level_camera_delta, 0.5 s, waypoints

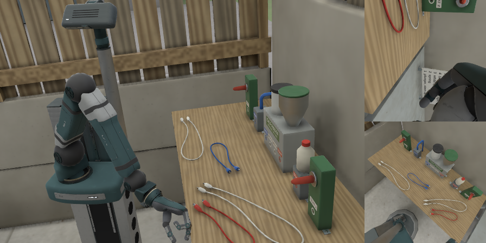R -95 823 915, 12 64 -76, 99 -8 8, 14, tips 15 27 124, 16 67 125, 6 44 75. Base. Camera 1780, -5 42 91, 99 11 0

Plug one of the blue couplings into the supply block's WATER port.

R500500501500500500500t500500500i500500500m500500500 B409499513
